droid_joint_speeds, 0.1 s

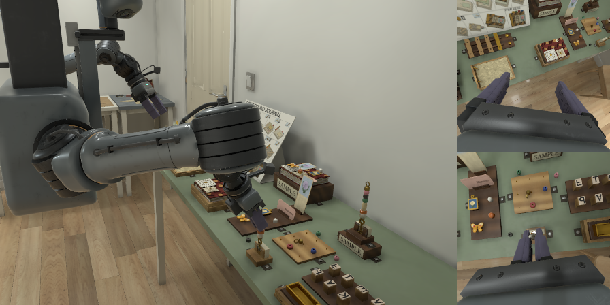R joints 118 52 -118 132 -67 -20 -16, 470 -225 101, 50 2 -87, 4 -100 0, 12. L joints 58 110 -28 132 -66 29 -75, 369 386 279, 48 -33 -81, -50 -86 5, 94. Torso joints 378. Base. Camera 35 -955 572, 40 86 -31, 91 -42 2

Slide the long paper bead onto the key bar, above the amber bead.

[0.00, 0.00, 0.00, 0.00, 0.00, 0.00, 0.00, 0.75, 0.00, 0.00, 0.00, 0.00, 0.00, 0.00, 0.00, 0.00, 0.000, 0.000, 0.000, 0.00]
